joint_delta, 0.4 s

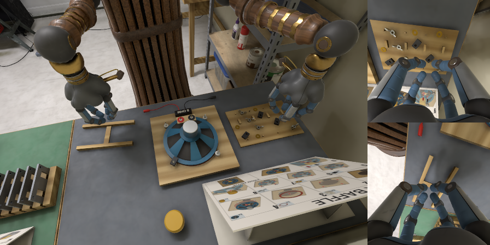R joints 9 -19 4 121 1 -101 28, 382 -312 103, 0 0 -100, 76 -64 0, 17, tips 0 -18 179, 18 0 179, 0 18 178, -18 0 179. L joints 9 12 -3 86 0 -98 -55, 627 302 84, 0 0 -100, -66 75 0, 28, tips 0 24 179, 24 0 179, 0 -24 179, -24 0 179. Torso joints 623. Base. Camera 860 -173 621, -53 18 -83, 39 92 -4

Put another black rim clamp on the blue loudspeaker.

Rt500500500i500500500m500500500r500500500 L500502500502500494499501t500500500i501499500m500499500r499500500 B500500500
